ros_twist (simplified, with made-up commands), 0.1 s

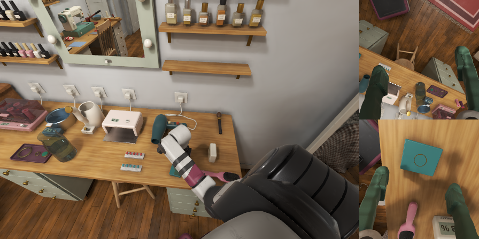R 379 -269 82, 0 0 -100, 60 -80 0, 86. L 271 287 549, 0 0 -100, 0 100 0, 100. Camera 112 -50 744, 53 -43 -73, -63 -78 0

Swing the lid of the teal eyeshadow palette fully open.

right_twist: {linear: {x: 0.077, y: 0.065, z: -0.113}, angular: {x: 0.00, y: 0.00, z: 0.00}}
right_gripper: {position: 0.086}
left_twist: {linear: {x: 0.000, y: 0.000, z: 0.000}, angular: {x: 0.00, y: 0.00, z: 0.00}}
left_gripper: {position: 0.100}
